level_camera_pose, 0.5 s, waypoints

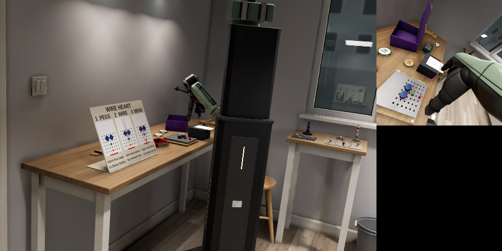R 74 409 2263, -2 100 9, 51 -6 86, 82, tips 19 -13 148, 19 125 148, 8 53 90, -13 49 80. Base. Camera 581, 2 20 98, 100 -9 0
R519602816498600509551494586082t500500500i500500500m500500500r500500500 B500500500

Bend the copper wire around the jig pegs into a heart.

done
